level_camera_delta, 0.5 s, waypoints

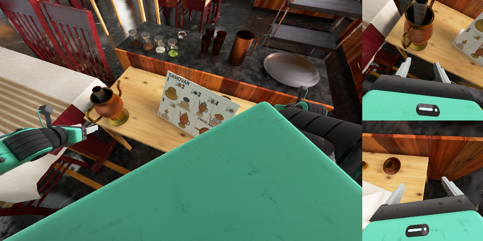R 478 577 393, 6 80 60, 100 -1 -9, 101. L -401 512 257, 5 77 64, 100 0 -8, 63. Base. Camera 769, 0 87 49, 100 0 0

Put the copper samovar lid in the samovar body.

R360572633507449502509 L500500500 B500500500
